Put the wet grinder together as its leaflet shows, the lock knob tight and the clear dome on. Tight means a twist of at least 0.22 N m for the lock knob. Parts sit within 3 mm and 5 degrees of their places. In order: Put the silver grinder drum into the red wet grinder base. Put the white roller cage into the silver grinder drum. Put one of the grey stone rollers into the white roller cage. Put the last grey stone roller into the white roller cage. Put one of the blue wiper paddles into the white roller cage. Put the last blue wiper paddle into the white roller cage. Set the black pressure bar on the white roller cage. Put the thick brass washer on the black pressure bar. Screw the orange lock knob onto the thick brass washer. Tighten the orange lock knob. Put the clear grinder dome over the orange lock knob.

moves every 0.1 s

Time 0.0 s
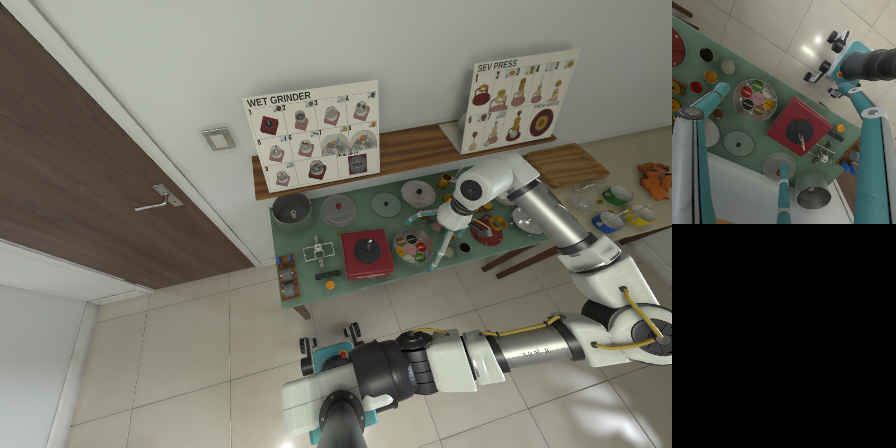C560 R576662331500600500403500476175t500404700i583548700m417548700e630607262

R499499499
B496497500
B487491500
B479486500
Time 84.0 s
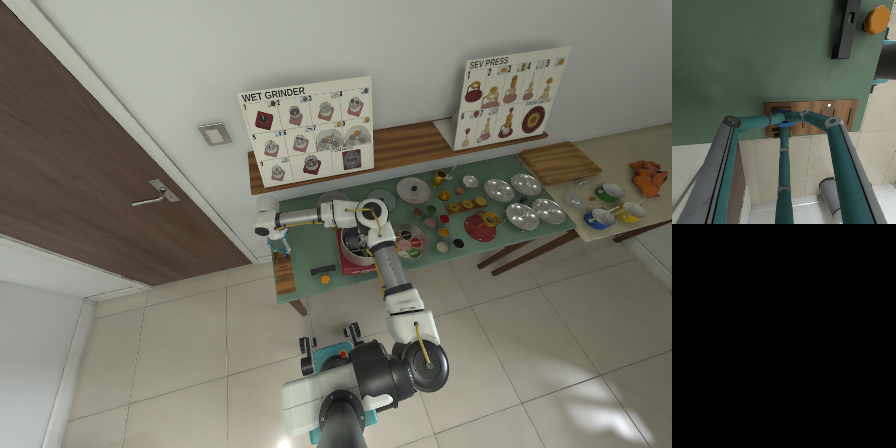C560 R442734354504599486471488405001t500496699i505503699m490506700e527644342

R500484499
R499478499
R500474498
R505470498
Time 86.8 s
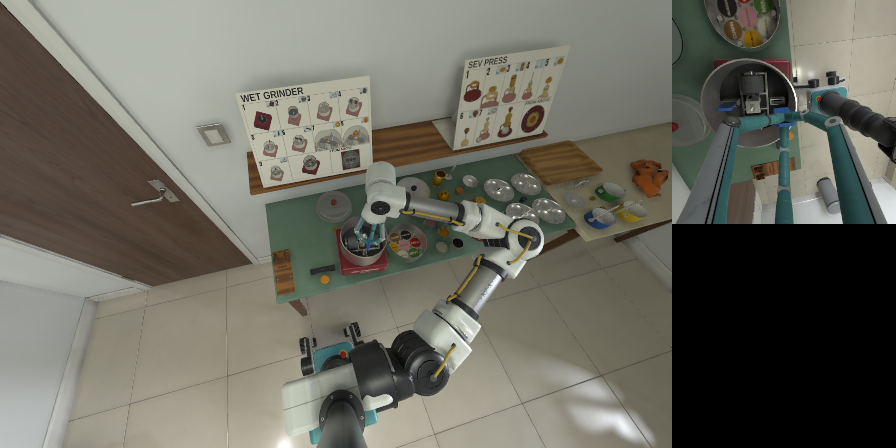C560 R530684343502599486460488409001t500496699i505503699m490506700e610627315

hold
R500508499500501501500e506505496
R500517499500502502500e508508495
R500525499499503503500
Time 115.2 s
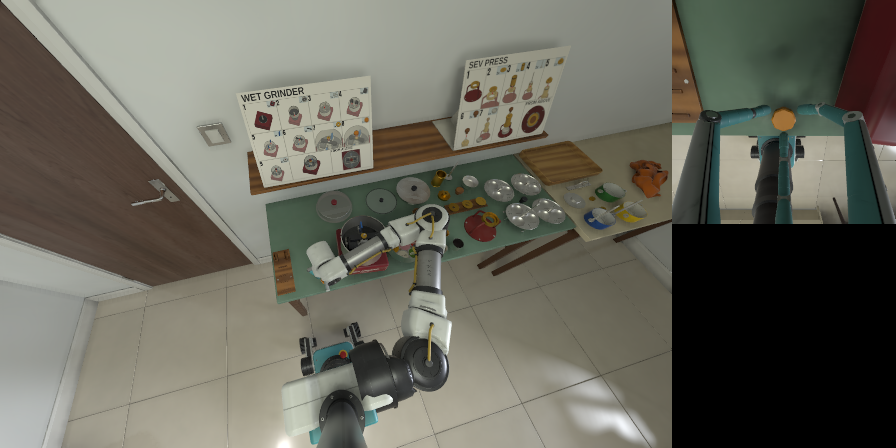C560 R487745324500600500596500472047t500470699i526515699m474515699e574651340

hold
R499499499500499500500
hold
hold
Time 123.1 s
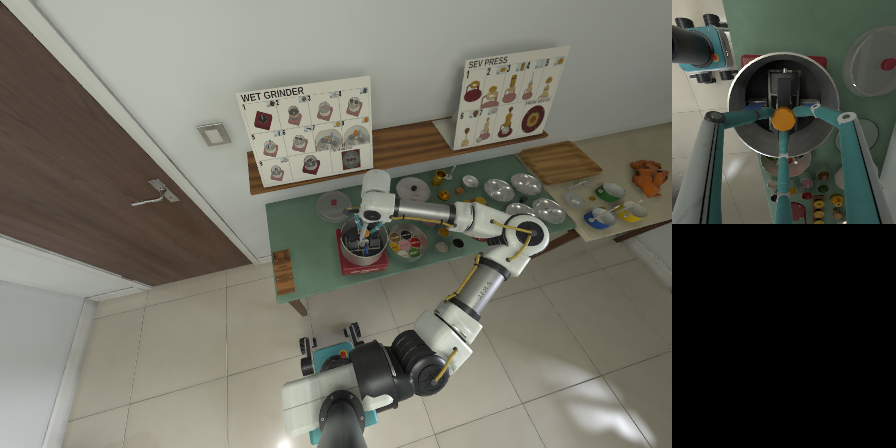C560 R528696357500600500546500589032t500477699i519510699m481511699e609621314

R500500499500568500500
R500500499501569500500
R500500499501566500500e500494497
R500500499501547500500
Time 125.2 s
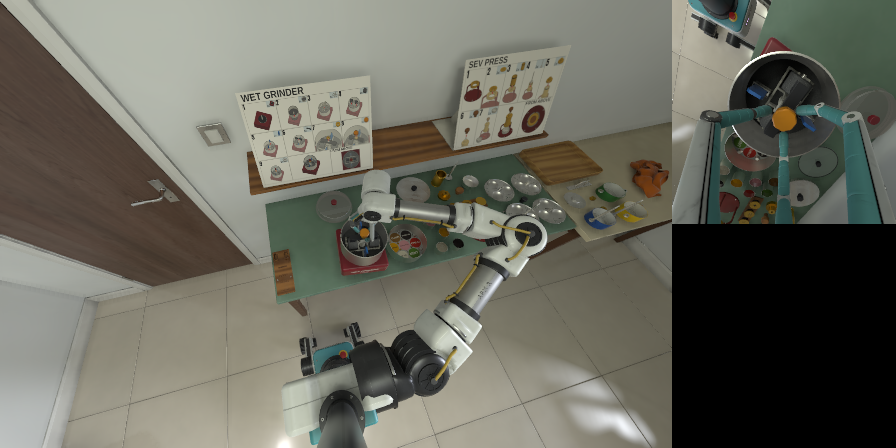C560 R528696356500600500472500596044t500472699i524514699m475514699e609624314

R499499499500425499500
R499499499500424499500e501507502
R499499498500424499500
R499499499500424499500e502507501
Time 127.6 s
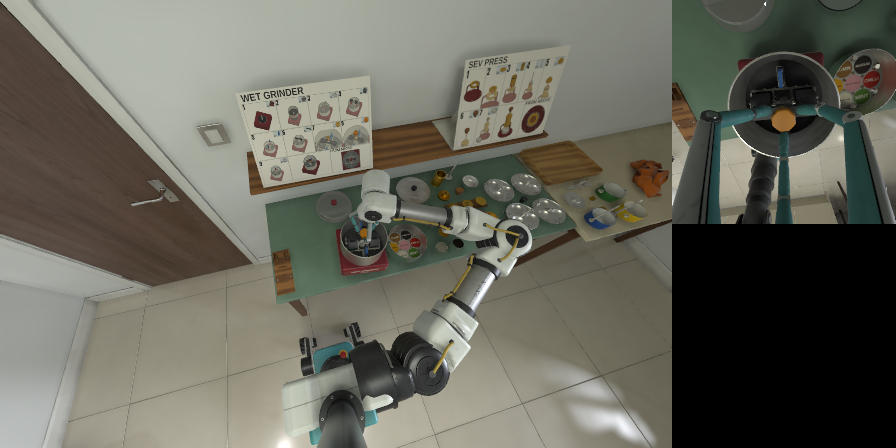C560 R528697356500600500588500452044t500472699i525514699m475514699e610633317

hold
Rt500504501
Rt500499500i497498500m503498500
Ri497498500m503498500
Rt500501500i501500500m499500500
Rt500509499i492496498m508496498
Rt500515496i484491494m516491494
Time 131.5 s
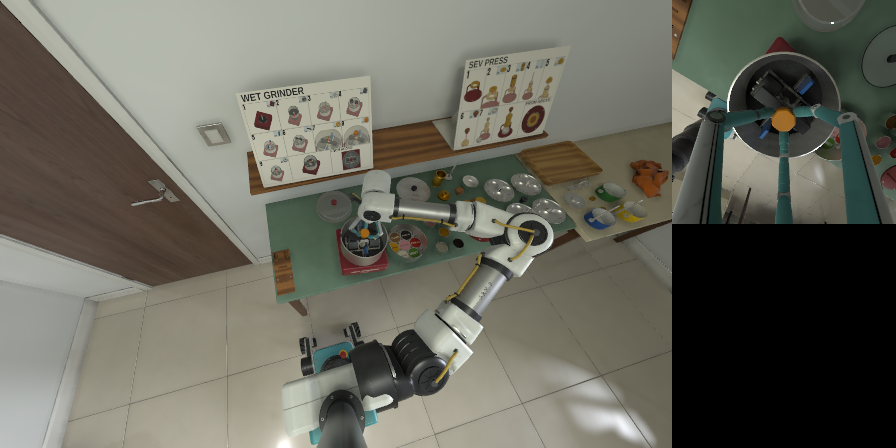C560 R528697357499600500597501523032t500477699i519511699m481511699e609618313

hold
hold
hold
hold
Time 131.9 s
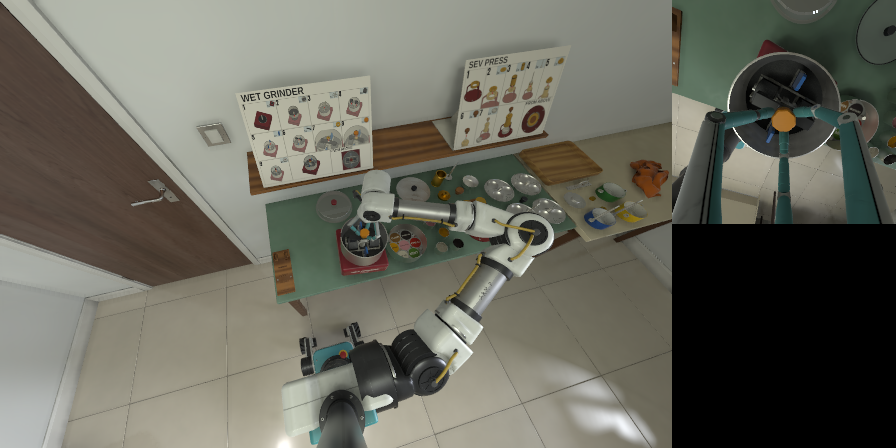C560 R528697356499600500600501509032t500477699i519511699m481511699e609618312

R500498498500497499500t500513496i483491494m516491494
R500498498500491499500t500504499i494497499m505497499
R500498498501471500500t500499500i501500500m499500500e502503499
R500498498501449500500t500499500i501501500m499501500
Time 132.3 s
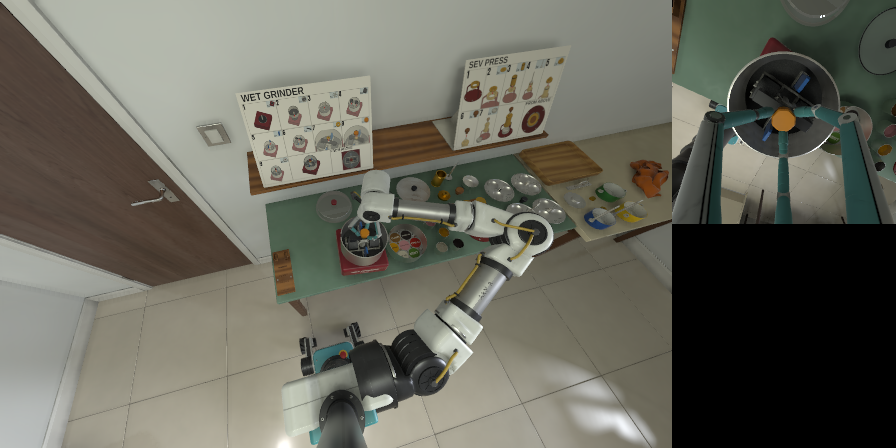C560 R528697356500600500597500526035t500476699i520513699m479511699e608618313

R500498498500433500500t500499500i502500500m499502500
R499498499500426500500t500498500i502501500m498502500e503510502
R499498499500425500500t500498500i502501500m497502500
R499498498500424500500i502501500
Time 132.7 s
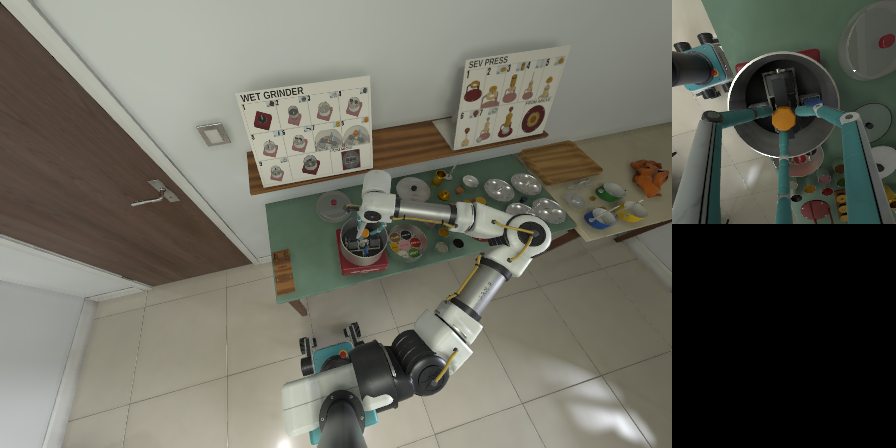C560 R528696356499600500546500589041t500473699i523514699m477513699e609621313

R499498498501425499500t500499500m498501500e504510501
R499499499501425499500t500499500i502500500
R499499499501425500500i501500500e502508501
R499498498500424500500t500499500
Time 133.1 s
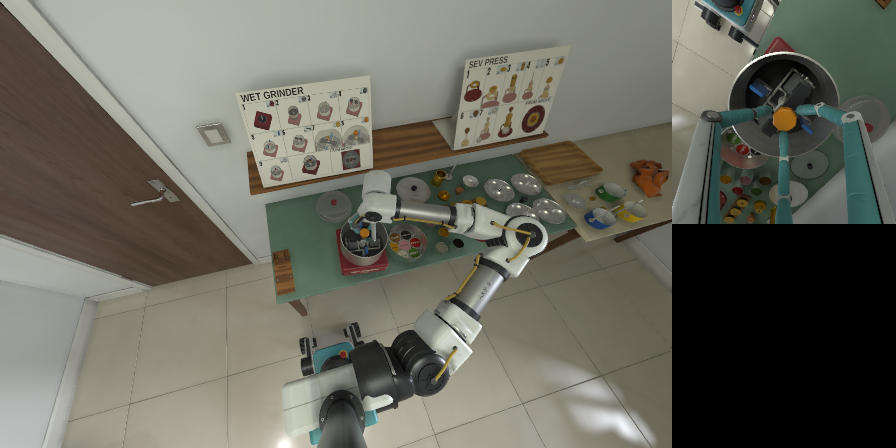C560 R528696356499600501462499592044t500472699i525514699m476514699e610623314

R499498498500424500500
R499498499500424499500e501507502
R499499499500424499500
R499499499500424499500
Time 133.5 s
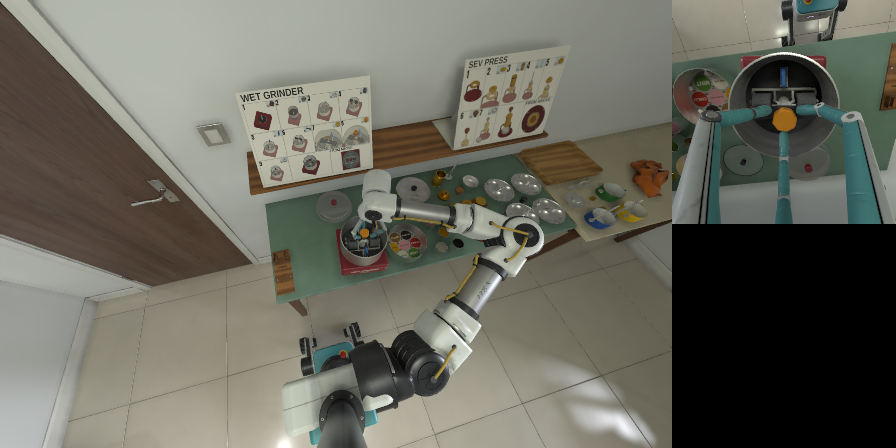C560 R528696356499600500405499530044t500471699i525514699m476514699e610626315

R499499499500425500500e501508502
R499499499500425500500
R499498499501425500500
R499499498501424500500e501507501
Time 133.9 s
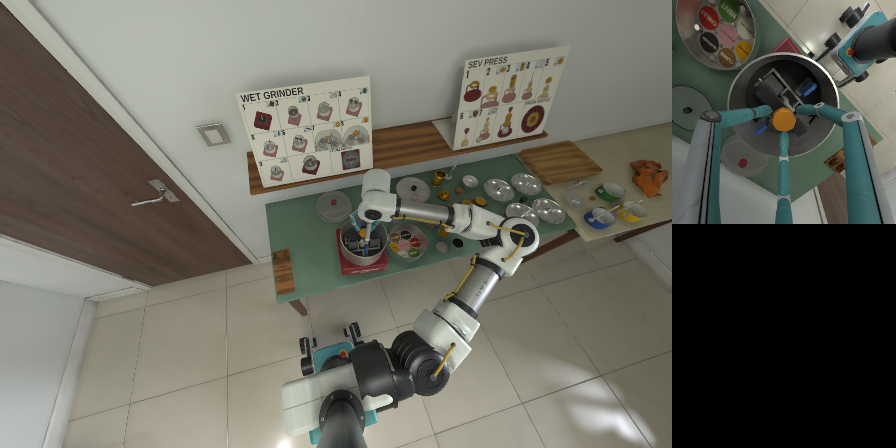C560 R528696357499600499415499447044t500471699i525514699m476514699e610628316

R499499498500424500500
R499499498500424499500
R499498499500424499500e500506502
R499499499501425499500
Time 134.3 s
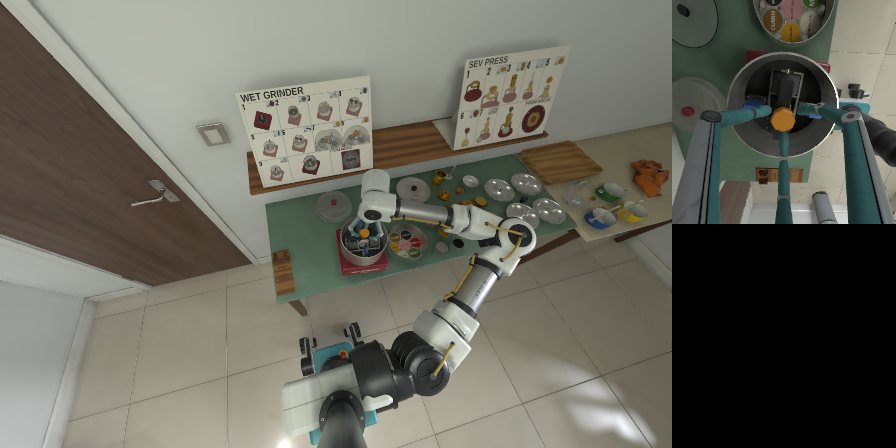C560 R528696356500600499487499401044t500471699i525514699m476514699e609630317

R499499499500425500500
R499499498500425500500e503509500
R499499499500424500500
R499499499500428500500e502506500
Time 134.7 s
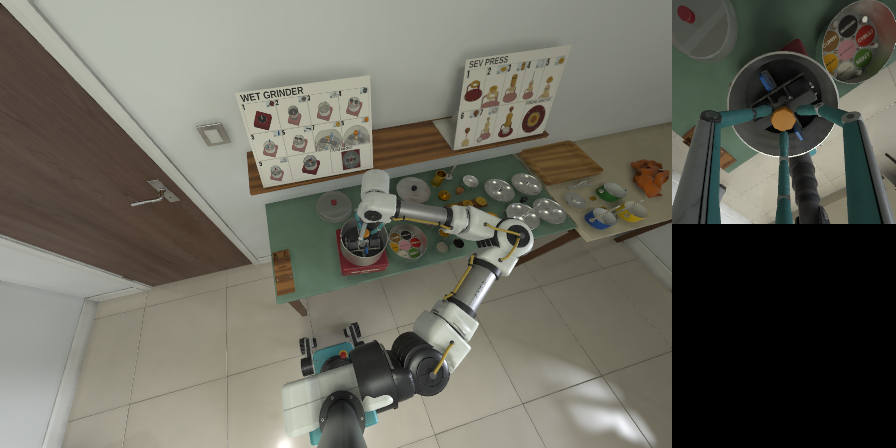C560 R528696356500600500567499426044t500471699i525514699m476514699e609632317

R499498498500448500500
hold
hold
hold
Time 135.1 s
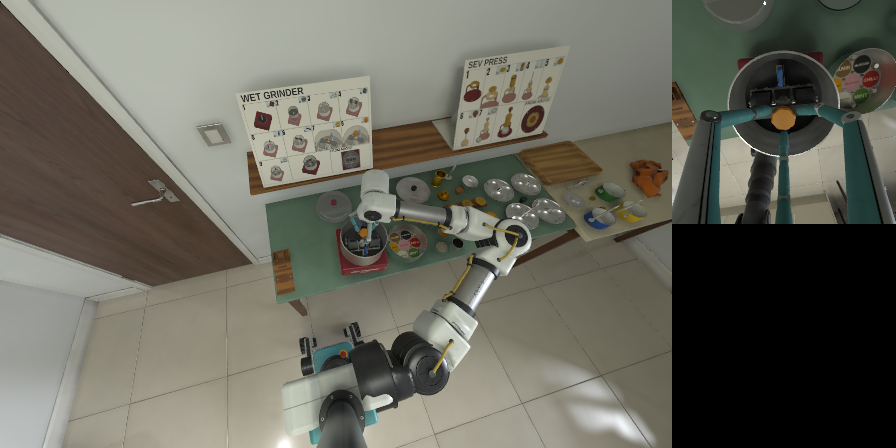C560 R528696356500600500588499453044t500471699i525514699m476514699e609633318

R499499499
hold
Rt500504500i496498500m504498500
hold
Rt500504500i496498500
Rt500499500i496497500m504498500
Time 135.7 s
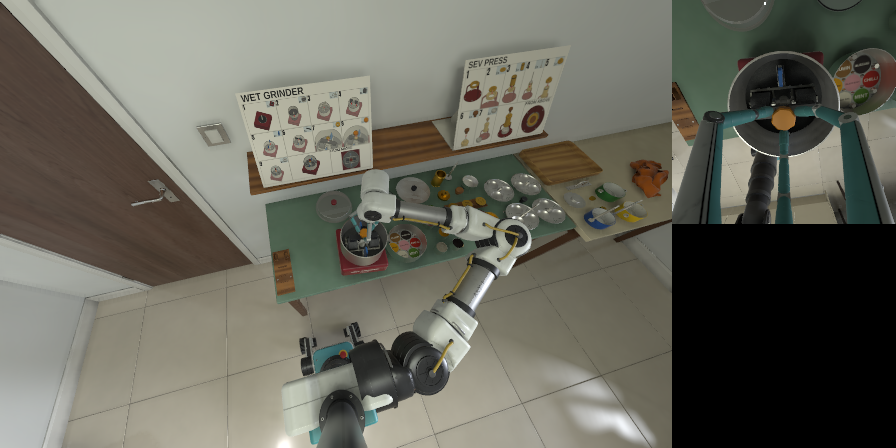C560 R528696356500600500588499452036t500474699i521512700m480512699e609633318

Ri500499500
Rt500501500i499499500m499500500
Rt500508498i491495497m508496497
Rt500513497i483491495m515492495
R499499499501512500500t500511497i486492495m513492496
R499498499501533500500t500512497i484490494m514491495
R499498499501554500500e501497498
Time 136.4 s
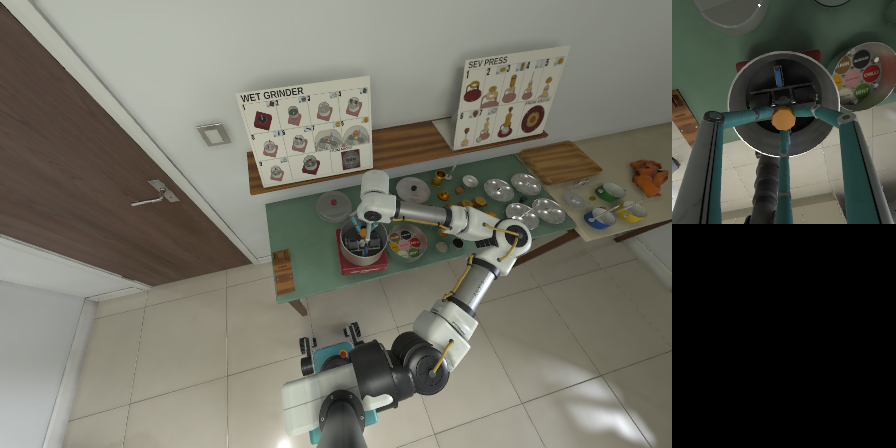C560 R528697356500600500581500442033t500476699i519511699m482511699e609633318

R499498499500566500500
R500498499500570500500i485491495e501493497
R500498499500570500500
R500498499500570499500
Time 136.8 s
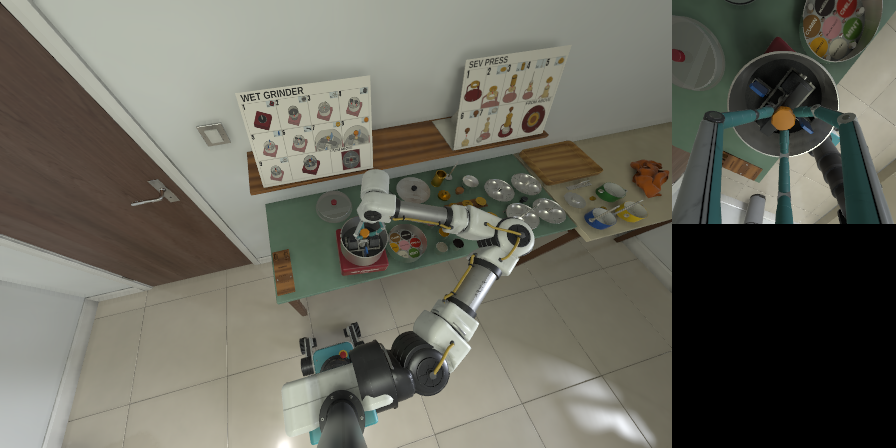C560 R528696356500600499518499402033t500476699i519511699m481511699e610631317

R500498499501571499500t500514496i483490494m517489494e500494498
R500498499501571499500t500516495i481489493m519488493
R500498499501571500500t500517495i479487492m521486492
R501498499500571500500e503495496
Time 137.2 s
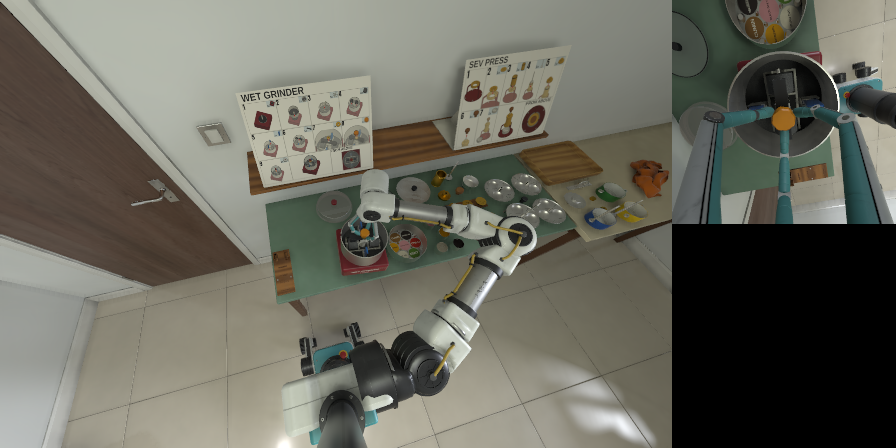C560 R528696356501600499441500419032t500476699i519511699m481512699e609629316

R501498499500571500500
R501498498500571500500m521485492
R501498498501571499500e502493496
R501498498500571500500
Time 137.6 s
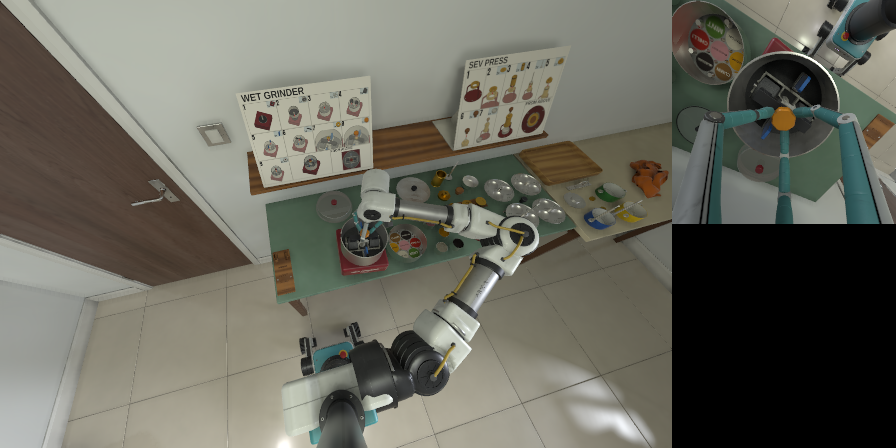C560 R528697356500600499401500487032t500477698i518512699m481512699e610628316

R501498498500571499500
R501498498500571500500e500494497
R501498497500571499500
R500498497500571500500
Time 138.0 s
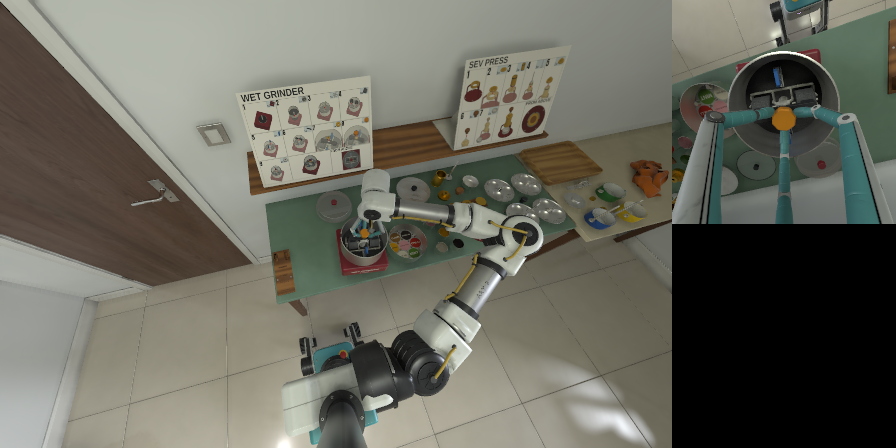C560 R528696356500600499423500563032t500477698i519512699m481512699e610625315

R500498497500571500500e501495497
R500498497500571500500
R500498497500571499500e500490496
R500498497500571499500i478485491m521484491
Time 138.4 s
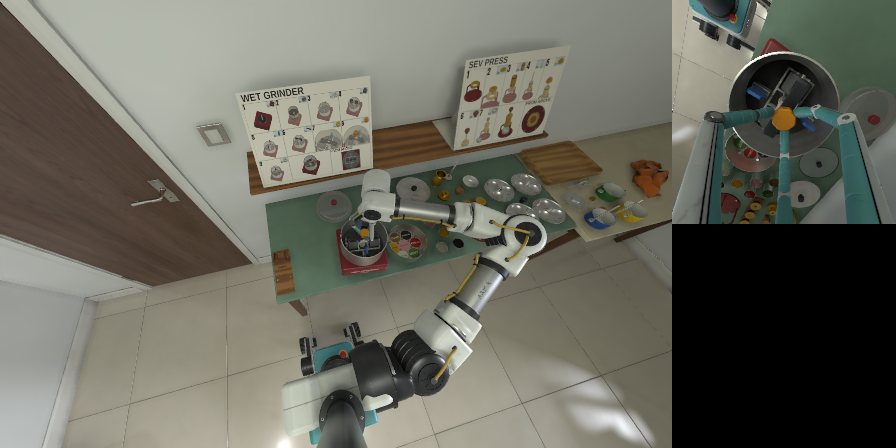C560 R528697356499600499493500600032t500477698i519512699m482512699e609623314

R500498497500571499500
R500498497501571500500e499493497
R499498497501571500500
R499498497501571500500i477488491m519485492
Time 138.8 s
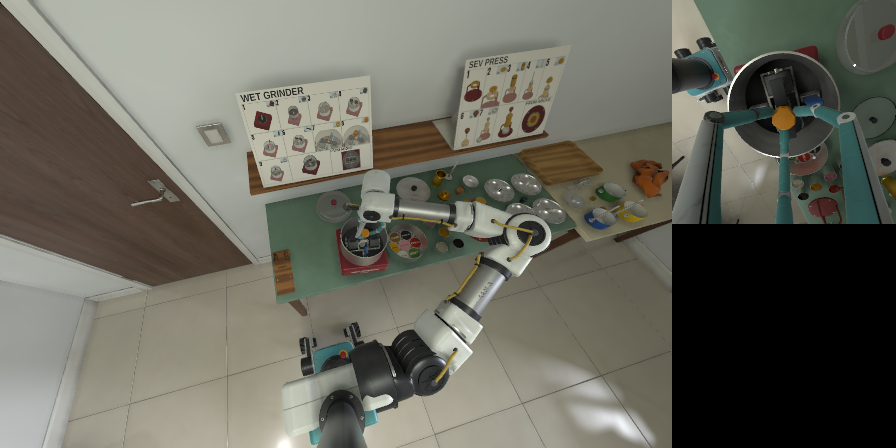C560 R528696356500600500568500573032t500477699i520510699m482511699e609619313

R499498498500571500500e499492497
R499498498500558500500
R499498498500537500500
hold
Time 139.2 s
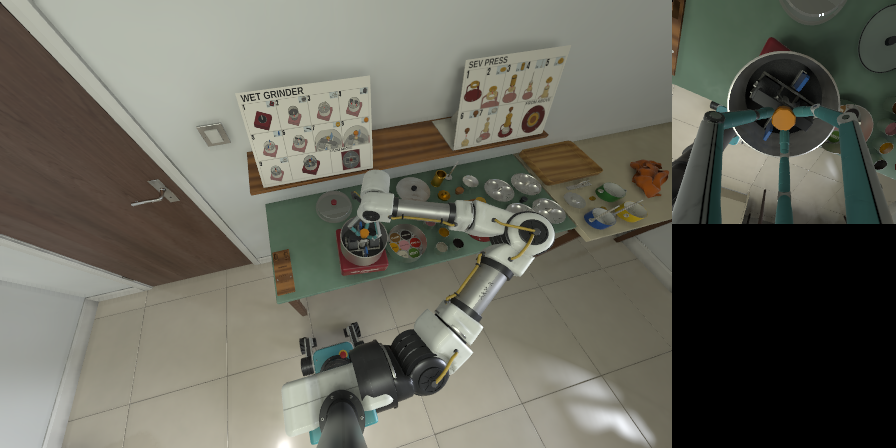C560 R528697356500600500599500513032t500477699i520511699m482511699e608617312

hold
hold
hold
R499498498500497500500t500512497i482491494m514488495
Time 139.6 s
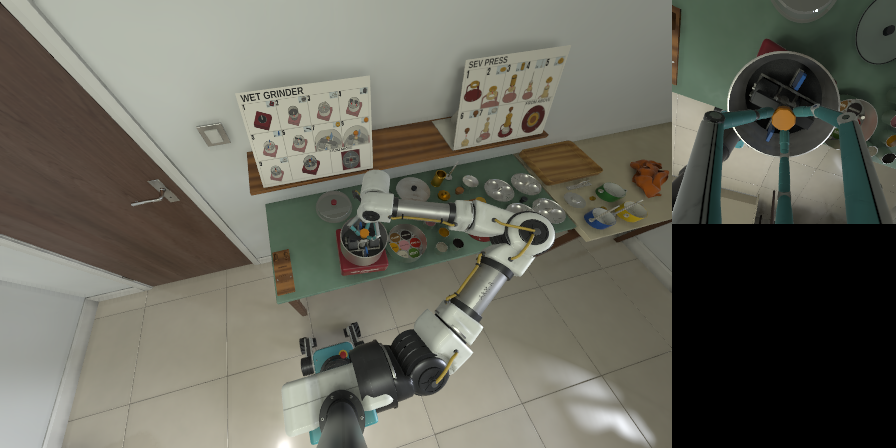C560 R528697356500600500600500509032t500477699i520511699m482511699e608617312

R499498498500491500500t500504499i494497498m505496498
R499498498500471500500t500499500i501500500m499500500
R499498498500449500500t500499500i501500500m499501500e503508501
R499498499500433500500t500498500i501499500m499501500
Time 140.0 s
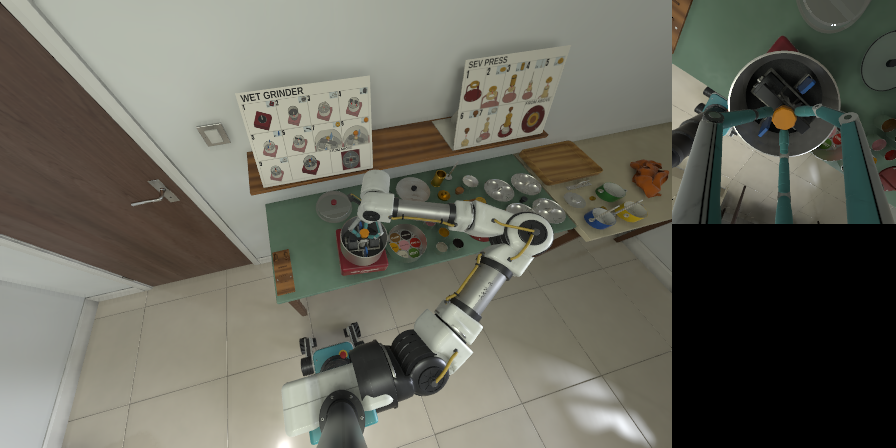C560 R528696356500600500590500544036t500475699i522513700m481512699e608618313

R499499499500427500500t500498500i501500500m498502500
R499499499500425500500t500498500i502500500e504512502
R499499499500425500500t500500499
R499499498500424500500t500499500i502501500m498501500e503508501
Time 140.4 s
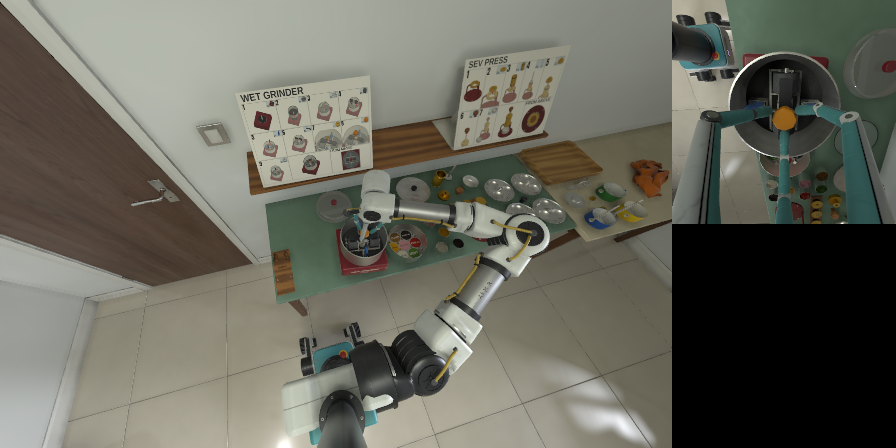C560 R528696356500600500525500597040t500473698i524513700m478513699e609621314

R499499498500425500500m497501501
R500500498500424499500m497501500
R499499499500425500500t500499501e503509501
R499499499500424500500m499500500
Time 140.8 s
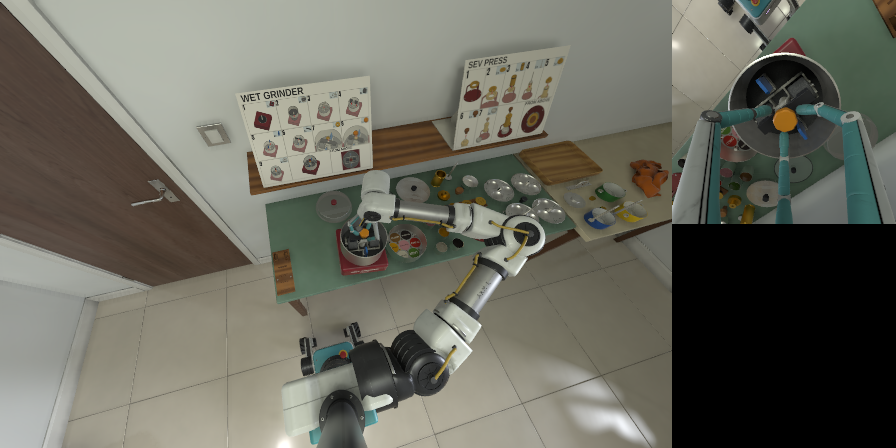C560 R528697356499600500443500582044t500471699i525514700m475515699e609624315

R499498500500425500500
R499499499500424500500e503509501
R500499499500425499500
R499499499500425499500
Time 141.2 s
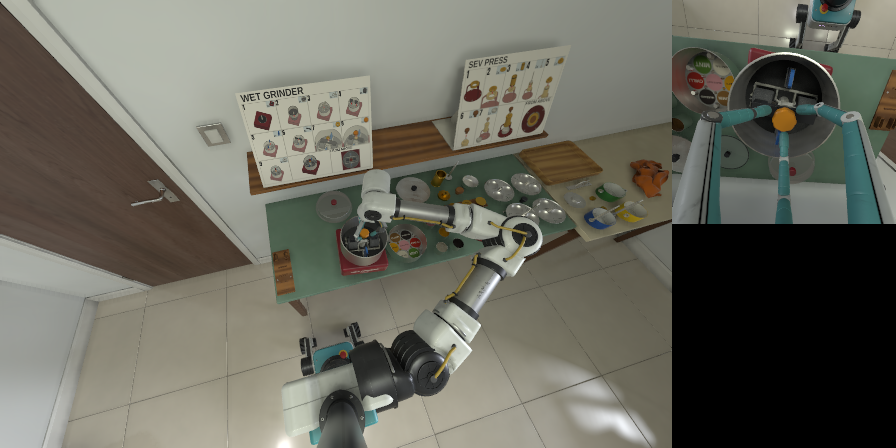C560 R528697356500600499400500509045t500471700i525514700m475514699e610626315

R499499498500425500500e502508501
R499499498500424500500
R499499498500424500500e502506500
R499498499500424500500
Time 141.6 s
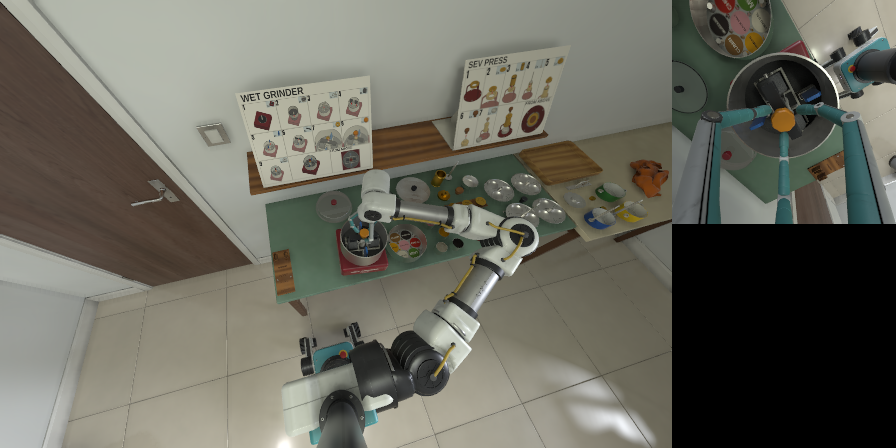C560 R528697356500600499429499430045t500471700i525514700m475514699e610629316

R499498499500425500500
R499498499500425500500e501506501
R499499498500425500500
R499499498501424500500
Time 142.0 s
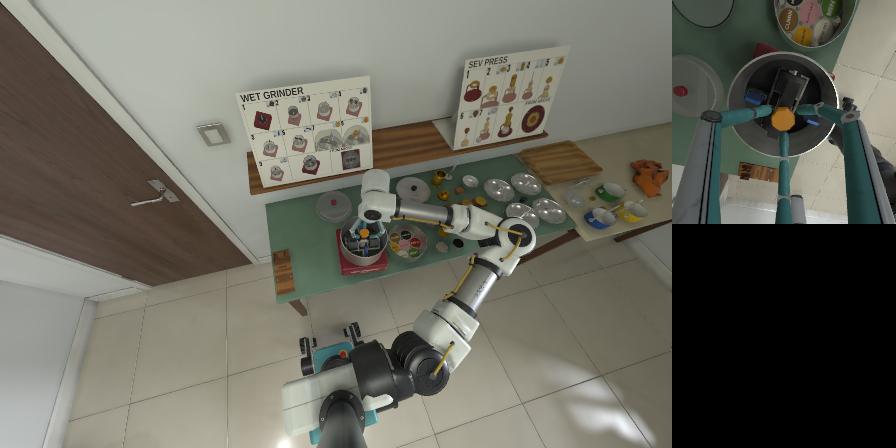C560 R528696356500600499507499400045t500471700i525514700m475514699e609630317

R499500499501424500500e501508501
R499499499501424500500
R499499499500429499500
R499498498500449499500
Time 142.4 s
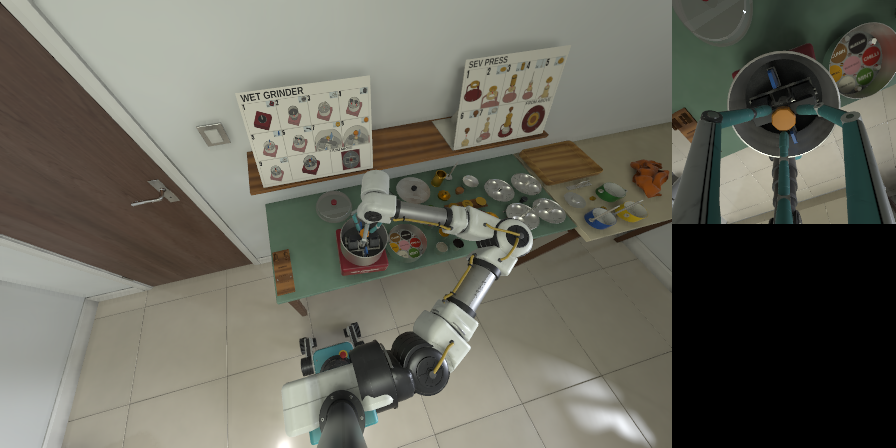C560 R528696356500600500580500440045t500471700i525514700m475514699e610633317

R499498499500472500500
hold
hold
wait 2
Rt500505500i495497500m504498500
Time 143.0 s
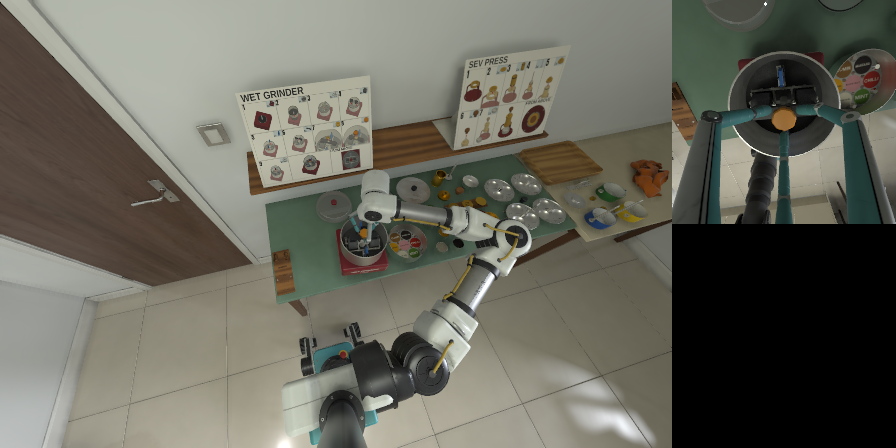C560 R528696356500600500588500453045t500471700i525514700m475514699e610634317

hold
Rt500505500i495497500m504498500
Rt500501500i499500500m504497500
Rm504497500
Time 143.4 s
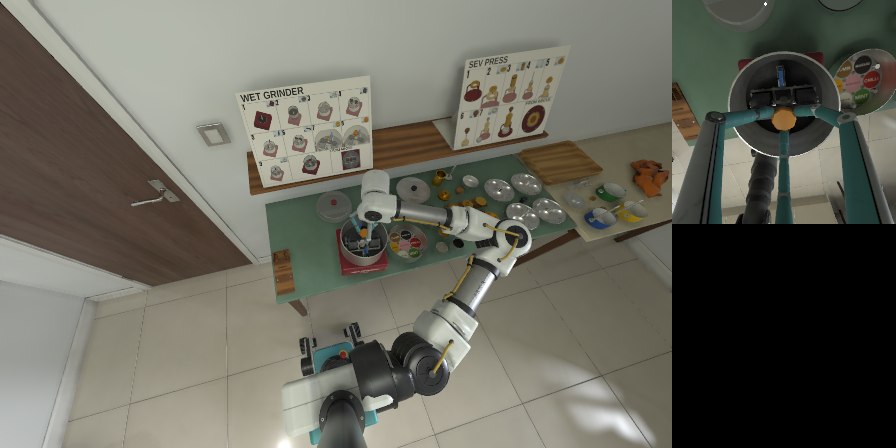C560 R528696356500600500588500452035t500476700i521512700m480512700e610634317

Rt500501500i498499499m501500500
Rt500509497i489494496m508496497
Rt500514496i483490494m515492495
R499499498500512500500t500514496i483490494m516491494e501497498
R500499498500534500500
R500499498500554500500i482490494
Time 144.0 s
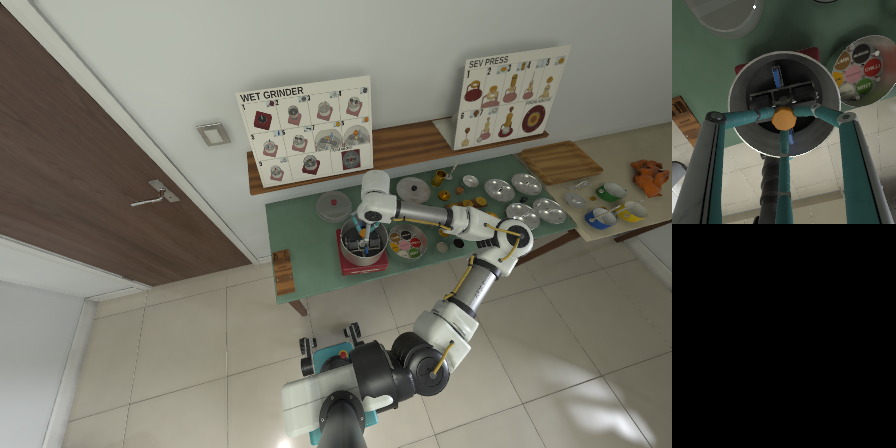C560 R528696356500600500576500435032t500477699i520511699m482511699e610632317

R500498498500566500500t500514496m515490495e502496497
R500498499500569500500i481490494
R500498499500570499500t500516495i479489493m518488493e502494497
R500499498500571499500t500518494i477488492m520487492
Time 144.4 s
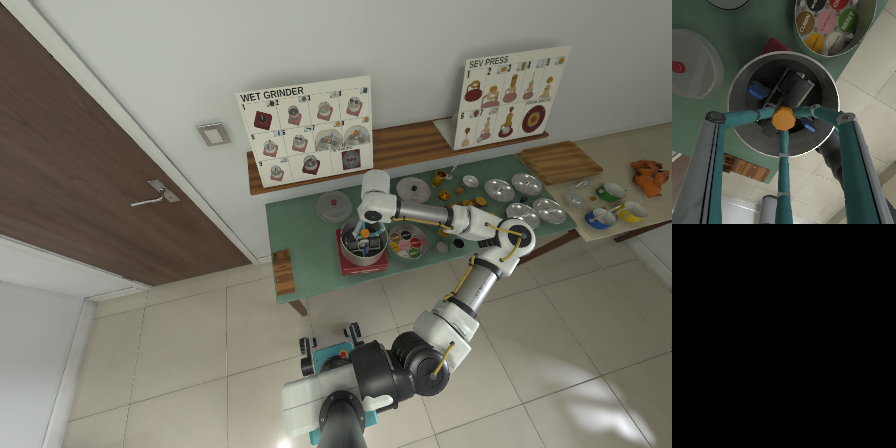C560 R528696356500600499508499400031t500477699i519511699m481510699e610631316

R500498498500571500500t500519494m522487491e501494497
R500498498501571500500i478487492
R500498498501571500500
R500498498500571500500e501494497
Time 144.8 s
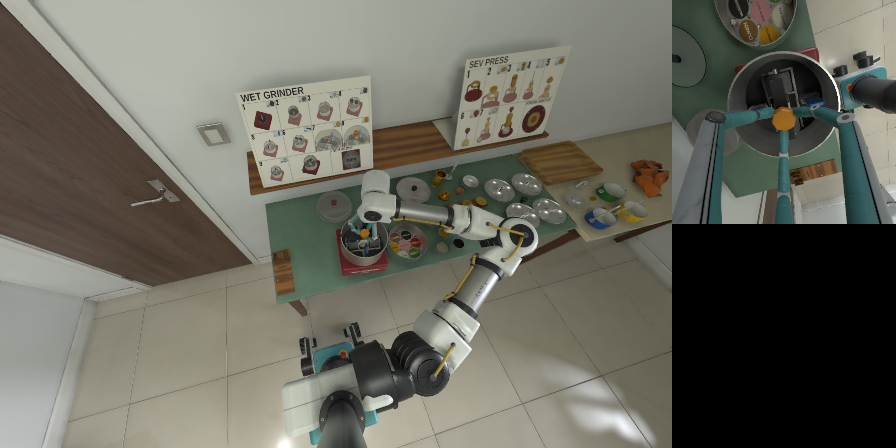C560 R528696356500600500433500426031t500478699i519511699m481511699e610629316

R500498498500571500500
R500498498500571500500
R500498498500571500500e501494497
R500498498500571500500
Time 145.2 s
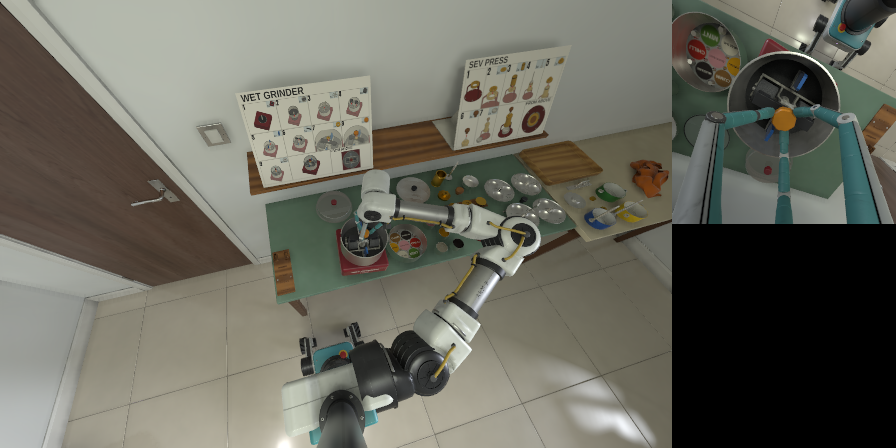C560 R528697356500600500400500498031t500478699i519511699m481511699e610627315

R500498497500571500500
R500498497500571500500e501495497
R500498497500571500500
R499498497500571500500e500493497
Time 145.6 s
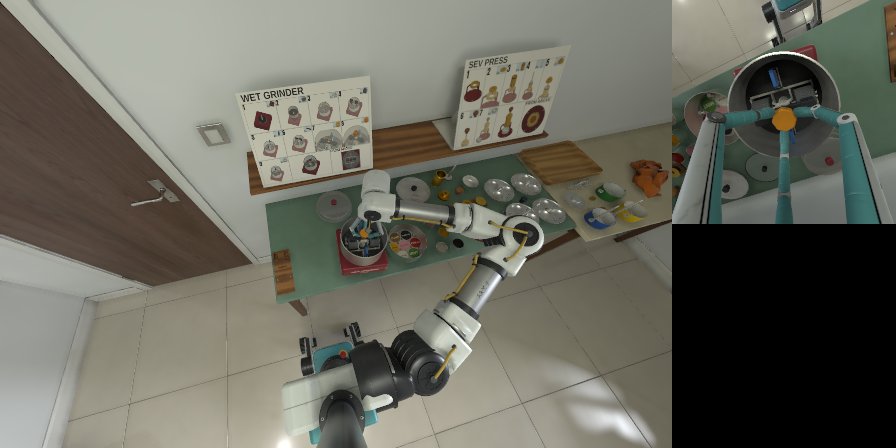C560 R528697356499600500430500571031t500479699i519512699m481512699e610625315

R499498498500571500500
R499498498500570500500t500516495i478485491e500493497
R499498498500570500500
R499498498500571499500e500492497
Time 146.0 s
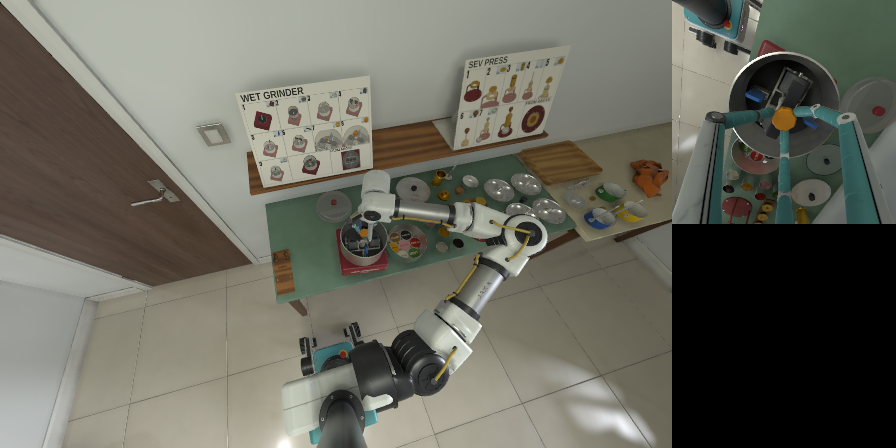C560 R528697356499600500503500600031t500478699i520511699m482512699e609623314

R499498498500571499500
R499498498500571500500e498491497
R499498498501571500500i476487491
R499498498501571500500
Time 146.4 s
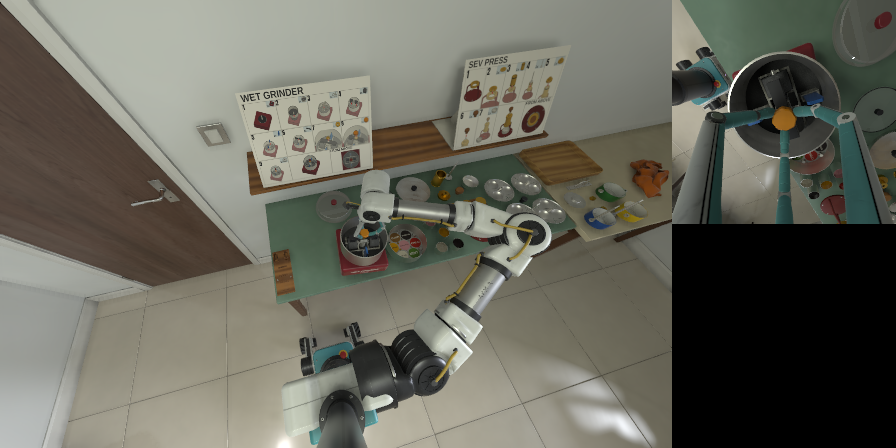C560 R528697356500600500575500566031t500478699i520511699m482512699e608619313

R499498498501571500500e499493497
R500498498500559500500
R500498498500537500500
Rm520485492
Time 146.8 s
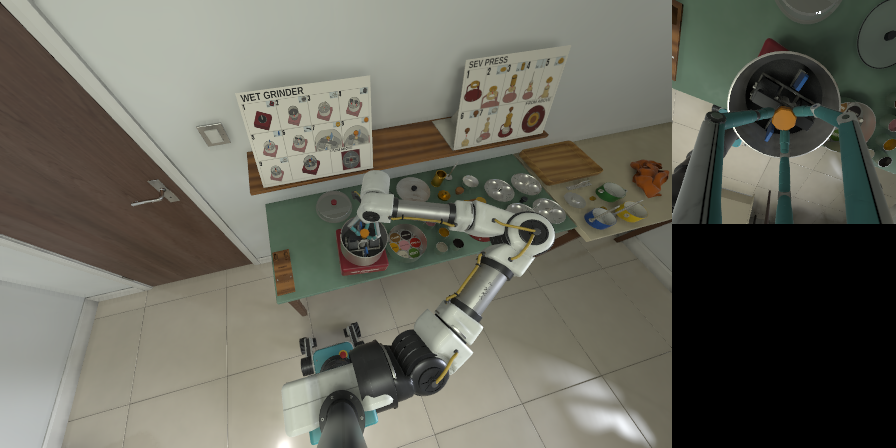C560 R528697356500600500599500511031t500478699i520510699m482511699e608617312

hold
hold
hold
R499498498500497500500t500509498i487494497m510493497
R499498498500491500500t500501500i500500501m501500500
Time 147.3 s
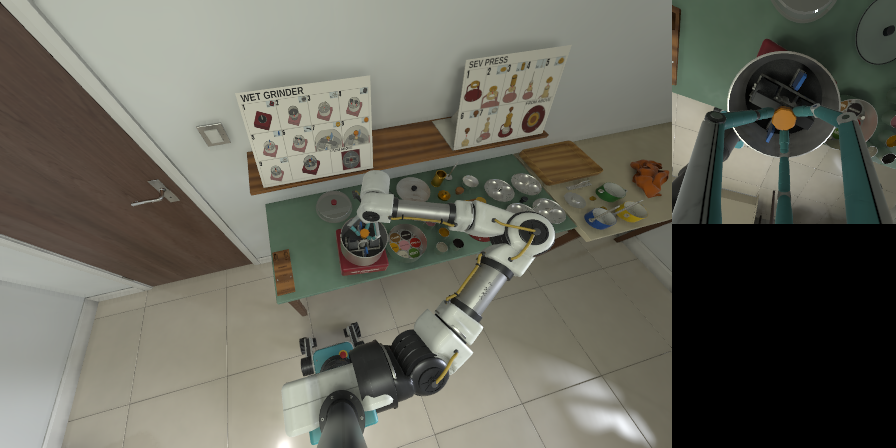C560 R528697356500600500600500509032t500477699i520511700m482511699e608617312

R499498498500471500500t500499500i501500500m499500500
R500498499500449500500t500499500i501500500m499501500e504507500
R500499499500433500500t500498499i501500499m499501499
R499499499500427500500t500498499i502500499m498502499
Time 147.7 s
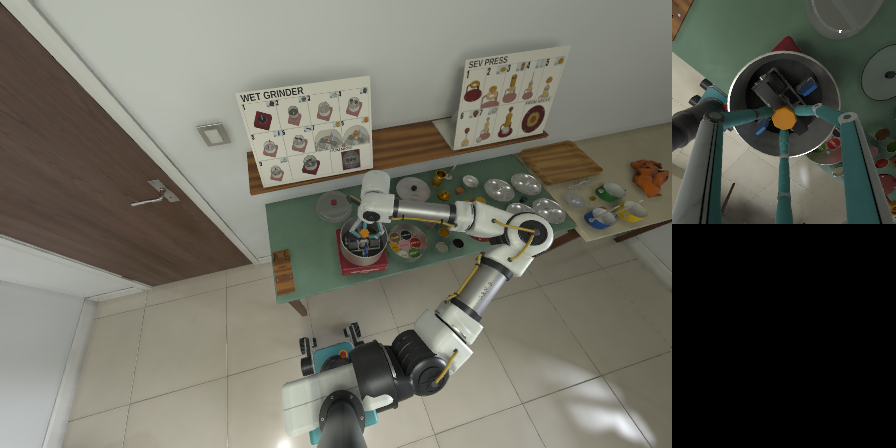C560 R528696356500600500585500553037t500475699i522512700m480512699e608618313

R499499499500425499500t500497500e503512503
R499499499500425499500t500499500m498501500
R499499499500424499500t500499501i502501500m498501501e501507502
R499499498499425500500m498501501
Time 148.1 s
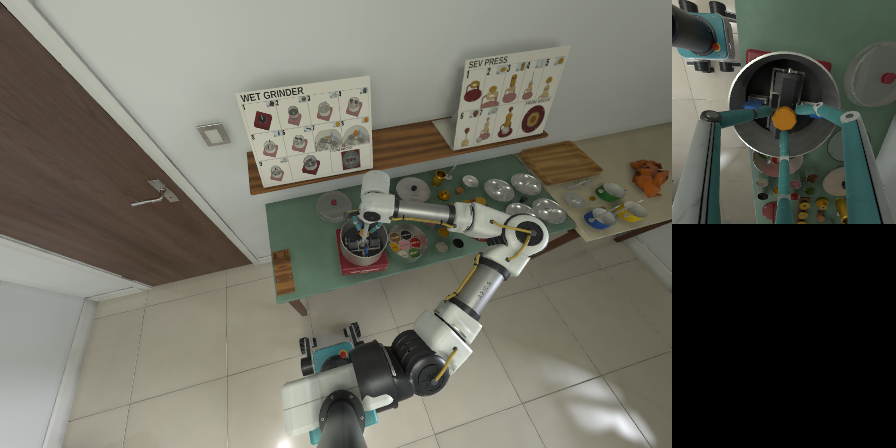C560 R528697356500600500515500599042t500473699i524513699m478514699e609622314

R499499498499424500500t500499501i501501500m498501501
R499499499500425500500i500501500e502510502
R499499499500424500500m499500500
R499499499500425500500
